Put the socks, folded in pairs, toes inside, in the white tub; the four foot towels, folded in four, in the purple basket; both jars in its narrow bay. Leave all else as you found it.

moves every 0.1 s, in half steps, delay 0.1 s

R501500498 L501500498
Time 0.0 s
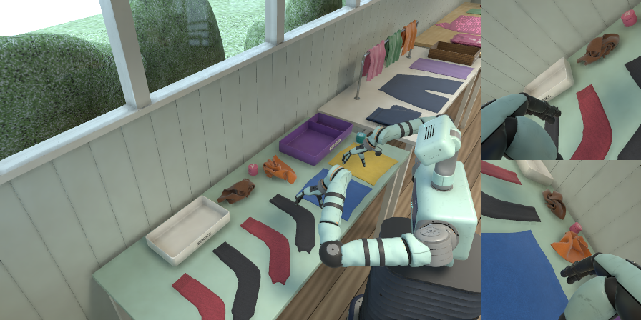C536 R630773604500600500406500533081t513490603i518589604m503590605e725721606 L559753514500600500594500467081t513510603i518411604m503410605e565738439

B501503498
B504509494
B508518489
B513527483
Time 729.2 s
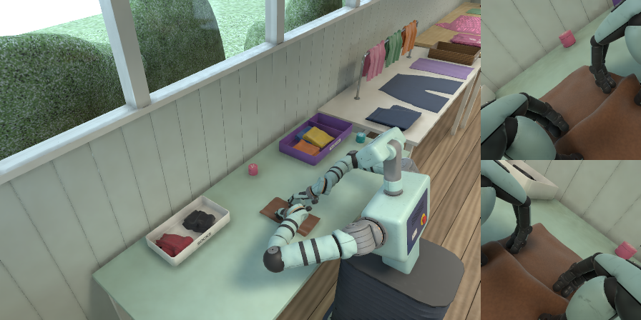C536 R554812568480597485418492556027t514522603i518560605m504564605e633775615 L539812549511597523569509428027t515478603i518440605m504436605e519763455

Rt500512496i500493498m500493499 Lt500488497i500508498m500507499
Rt499505499i500497500 Lt500496499i500504499
Rt499500501i500500501m500496501 Lt499500500i500501500m500504500
Rt499500501i500499501 Li500502500
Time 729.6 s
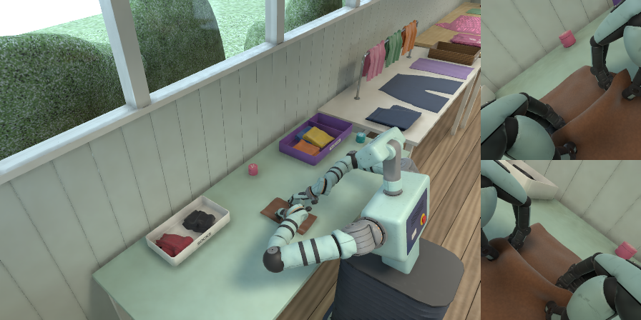C536 R553812568479597485418491556012t515532602i518554604m504559604e633775615 L538812550511597523569509428013t514468601i517445604m504440604e519763455

Rt499503500i500497500m500496500
Rt499504499i500496499 Lt500498500m499504500
Rt500509497i499493498m500493499 Lt500492498i500507499m500506499
Rt500509497i499492498 Lt500491497i500507498
Rt500510497 Lt500491497i500508498m500507499
Ri500492498m499494499 Lt500491497
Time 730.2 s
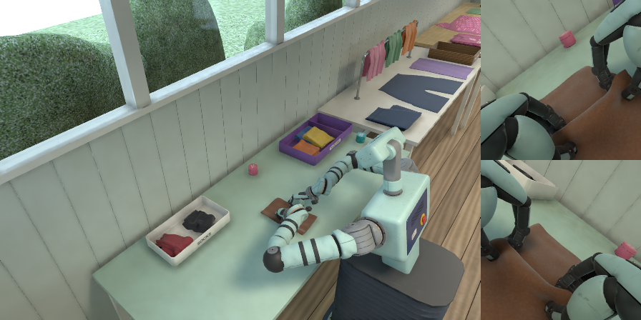C536 R553812568479597485418491556009t515533602i517553604m504556604e633775615 L538812550511597523569510428010t514467602i518447604m504442604e519763455

Rt500510496
R502508499t500511496i500491497m500494499 Lt500490497i499508498m500506499
Lm500507499
L501508498
Ri499490497 Lt501489496i500509497
Rm500495499 Lm499507498
hold
Rt500512495i500490497m500494499 Lm500508498
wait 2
R502500499 L501500498i499510497
R504492499 L501490498
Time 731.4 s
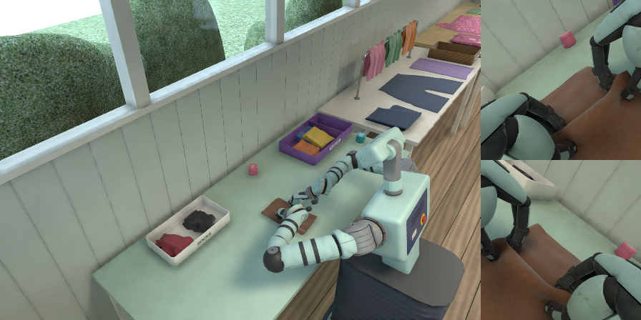C536 R553812568479597485418491556007t515533603i518552605m504554604e633775615 L538812550511597524569510428008t514466602i518448604m504444605e519763455

R501480498t500513495 L501480498t500489496
R501470498i500490497 L502472499t500488495
R502464499m500496499 L502466499i500510497m500505498
R502462499i499489496 L502462499
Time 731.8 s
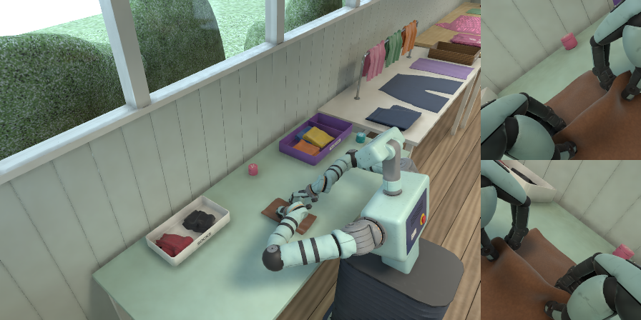C536 R553808568480597485418491556006t515533603i518552605m504552604e633773616 L538808550511597523569509428006t514467603i517448605m504447605e518761455

R502454501t500514494i499489496m500495498 L502452501t501487495e495462503
R505444503 L505444503
R508434506 L508434506
R509428510 L509426510i499510496m500505498
